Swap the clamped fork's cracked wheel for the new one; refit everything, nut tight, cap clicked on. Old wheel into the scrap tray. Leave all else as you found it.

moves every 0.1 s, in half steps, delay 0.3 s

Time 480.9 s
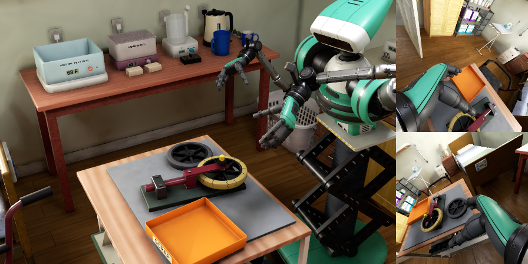C530 R532696690505552415401512502096t515488623i521606624m504606625r487607622l472604602e609733738 L545673556417555506489474596096t515512623i521394624m504394625r487393622l472396602e656621543

hold
B503500500
B512499500
B521498500
B526497500
B524498500
B516499500
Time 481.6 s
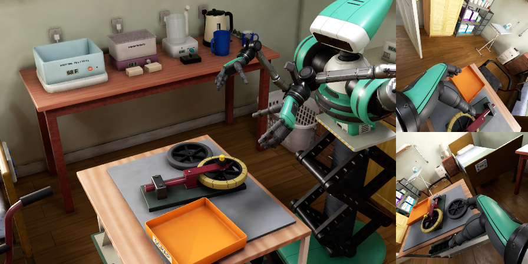C530 R531695690505552415401512502096t515488623i521606624m504606625r487607622l472604602e608733738 L544672556416554506489474596096t515512623i521394624m504394625r487393622l472396602e654621542

hold
hold
hold
hold
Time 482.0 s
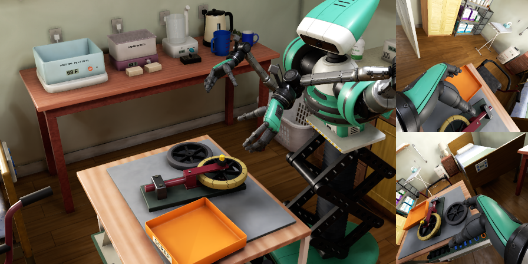C530 R520697687505552415401513502096t515488623i521606624m504606625r487607622l472604602e599733736 L533673553417555506489474596096t515512623i521394624m504394625r487393622l472396602e645621540

hold
hold
hold
hold
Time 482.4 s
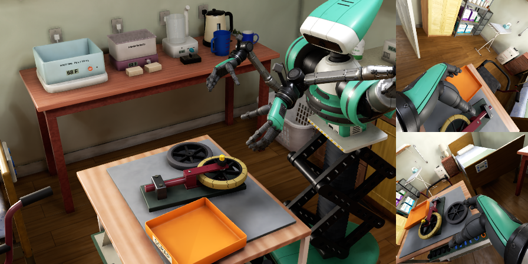C530 R522696688505552415401512502096t515488623i521606624m504606625r487607622l472604602e599733736 L535672554416555506489474596096t515512623i521394624m504394625r487393622l472396602e645621540

hold
hold
hold
Li499500500m500507500r500502500
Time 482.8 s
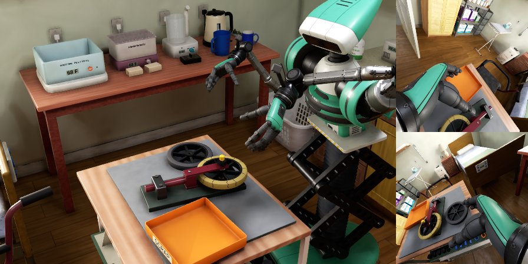C530 R522696687505552415401512502096t515488623i521606624m504606625r487607622l472604602e599733736 L535673553417555506489474596096t515512623i521394624m504394625r487393622l472396602e645621540

Li497500500m500533494r500520501l501508504
Li495500500m501556473r501552487l503537506
Li495500500m502552456r502563458l507561486
Lm501529460r502544447l506555457
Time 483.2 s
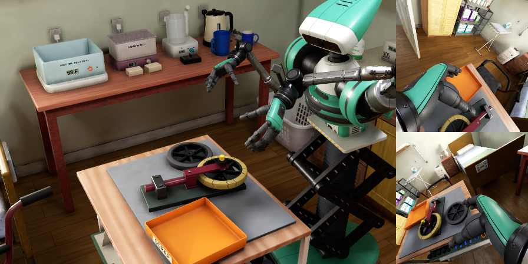C530 R522696687505552415401513502096t515488623i521606624m504606625r487607622l472604602e599733736 L534673553417555506489474596096t515512623i521394624m504398625r487395622l472396602e645621540

Lr502516459l505528452
Lm501503492r501502485l501504471
Lm501501494l500499491
Lr500500498
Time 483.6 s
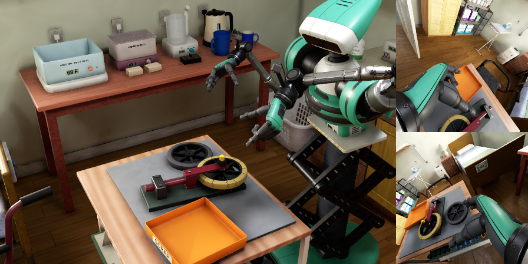C530 R522696687505552415401513502096t515488623i521606624m504606625r487607622l472604602e599733736 L534673553417555506489474596072t515512623i515395624m506455582r489460577l479461578e645621540

Lr500499496l500500498
hold
R499500497 Lt500497501i500508502
R487500484502500501500 Lt500492502i500514502
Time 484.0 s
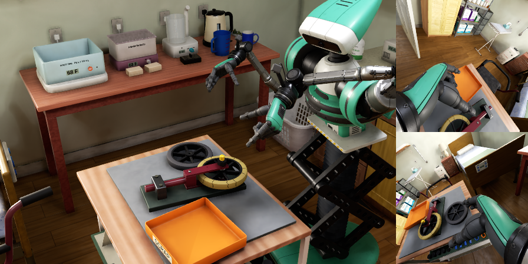C530 R522696687505552415401513502096t515488623i521606624m504606625r487607622l472604602e599733736 L535673553417555506489474596072t515512623i515395624m506457574r490461569l479461561e645621540

R471502467506502502500 Lt500489501i500516497
R454502446511502502500 Lt500488501i500512494
R441504430513504502500 Lt500490498i500510487
R432506417515504503500 Lt500491493i501511485
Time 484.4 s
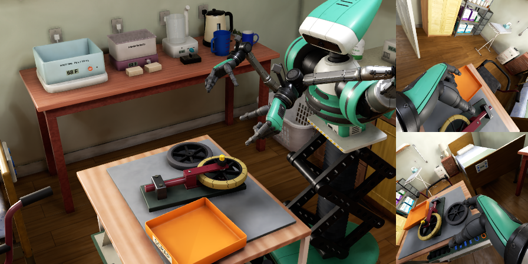C530 R520696685505553415401512502096t515488623i521606624m504606625r487607622l472604602e598733736 L535673553417555506489474596061t515507624i515405626m507457574r490460566l479461559e645621540

R433510413516504505500e418470497 Lt500489487i501511489
R435512409516504505500e418472482 Lt500489484i501510495
R439514407517506504500e418474468 Lt501490488i501509499
R443516405517506504500e420476455 Lt501489493i501505499
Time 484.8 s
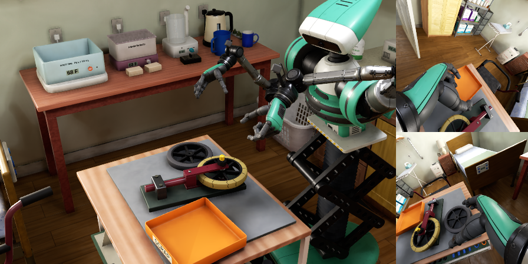C530 R508698671503561421401511505096t515488623i521606624m504606625r487607622l472604602e586728739 L534673553417555506489474596039t516493621i516422610m507457574r490460566l479461559e645621540

R447518403518506505500e426482442 Lt501490498i500503500
R449522399518506505500 Lt500496499i501506498m500500499
R453522400518504505500 Lt500503500i500501500m499500500
R461526403518504505500 Lt500501500
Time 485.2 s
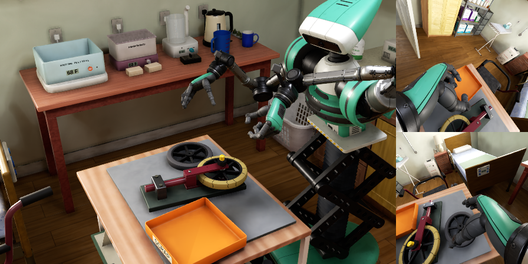C530 R496702652499570429401507508096t515488623i521606624m504606625r487607622l472604602e569722733 L534673553417555506489474596021t517480607i517431608m507457574r490460566l479461559e645621540

R467524411518504505500 Lt500498499i500501500
R477520430514504504500 Lt501489497i502509496m500500498r500500498l500500498
R484512451508504503500 Lt501497500i500499500m501500500r500500501l500500501
R492506476503502502500 Lr500500501l500500501
